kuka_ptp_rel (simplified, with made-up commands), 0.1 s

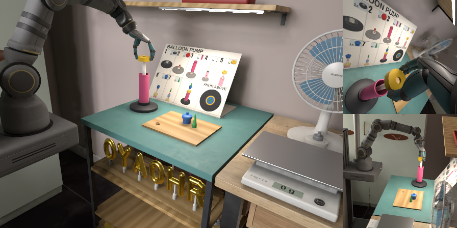R joints 15 20 24 84 -45 67 79, 548 -54 1116, -1 0 -100, 52 -85 -1, 49, tips 12 13 104, 18 77 107, 3 74 105. Torso joints 580. Base. Camera -267 -778 1300, 76 53 -38, 58 -81 5

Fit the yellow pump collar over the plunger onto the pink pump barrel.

PTP_REL {A1 -0.05, A2 0.15, A3 -0.11, A4 0.30, A5 -0.16, A6 -0.35, A7 0.30}
GRIP(34.3)
